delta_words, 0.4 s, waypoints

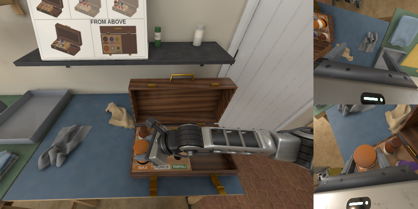R -56 434 201, -68 71 19, 27 0 96, 57. L -385 178 170, 0 100 0, -100 0 -2, 110. Base. Head 0 45. Camera 560, 0 71 71, 100 0 0

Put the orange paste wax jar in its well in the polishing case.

R down 4 close 5 L right 0 tipaway 0 B500500500 E500499
